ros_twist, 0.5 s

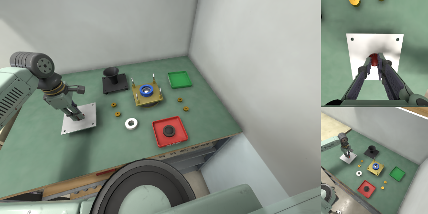R 633 242 58, 0 0 -100, -100 -5 0, 16. Base. Head -15 52. Camera 229 -20 519, 60 -16 -79, -26 -96 0

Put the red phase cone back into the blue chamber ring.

twist: {linear: {x: 0.034, y: -0.167, z: 0.143}, angular: {x: 0.00, y: 0.00, z: 0.00}}
gripper: {position: 0.009}
cmd_vel: {linear: {x: 0.000, y: 0.000}, angular: {z: 0.000}}
head: {pan: 0.00, tilt: 0.00}
